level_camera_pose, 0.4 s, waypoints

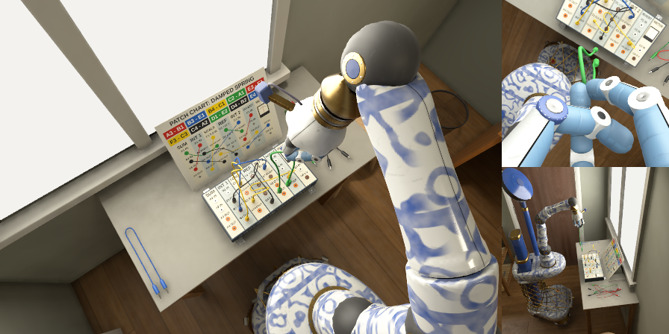R 74 486 224, -23 97 4, 80 17 58, 11, tips 0 28 102, 2 7 144, -4 -3 144. Base. Camera 995, 1 93 37, 100 -1 0
R518622306477597504580517558011t500500500i500500500m500500500 B500500500

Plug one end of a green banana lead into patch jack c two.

R518621306477597504580517558009i502495500m501505500 B500586500
